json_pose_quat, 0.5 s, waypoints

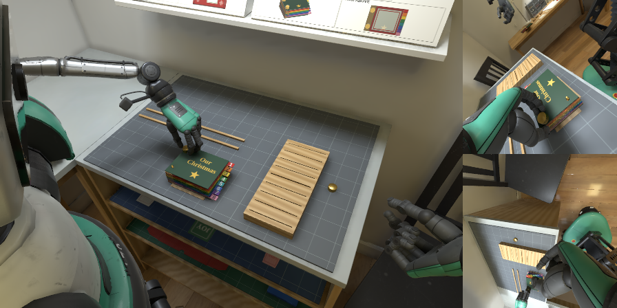R 499 -152 237, 18 97 -13, 1 -13 -99, 6, tips 15 32 124, 15 63 126, 7 44 74, -10 40 66, -21 39 60. L 379 364 69, -1 0 -100, -30 95 1, 27, tips 15 -26 125, 24 -68 125, 6 -68 125, -10 -40 66, -22 -40 59. Base. Camera 142 -237 667, 38 59 -71, 81 -59 -6
{"right": {"position": [0.499, -0.152, 0.237], "rotation": [0.656, -0.750, 0.058, -0.072], "gripper": 0.006, "thumb": [0.015, 0.032, 0.124], "index": [0.015, 0.063, 0.126], "middle": [0.007, 0.044, 0.074], "ring": [-0.010, 0.040, 0.066], "little": [-0.021, 0.039, 0.060]}, "left": {"position": [0.379, 0.364, 0.069], "rotation": [0.003, 0.154, -0.988, -0.002], "gripper": 0.027, "thumb": [0.015, -0.026, 0.125], "index": [0.024, -0.068, 0.125], "middle": [0.006, -0.068, 0.125], "ring": [-0.010, -0.040, 0.066], "little": [-0.022, -0.040, 0.059]}, "base": [0.000, 0.000, 0.000]}

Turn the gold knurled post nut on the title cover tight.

{"right": {"position": [0.500, -0.152, 0.238], "rotation": [0.655, -0.749, 0.062, -0.073], "index": [0.015, 0.062, 0.125], "ring": [-0.010, 0.040, 0.065]}, "left": {"position": [0.378, 0.364, 0.069], "rotation": [0.001, 0.511, -0.860, -0.003], "gripper": 0.018, "thumb": [0.015, -0.032, 0.125], "index": [0.024, -0.062, 0.125], "middle": [0.006, -0.065, 0.125], "ring": [-0.010, -0.040, 0.064], "little": [-0.021, -0.039, 0.060]}}
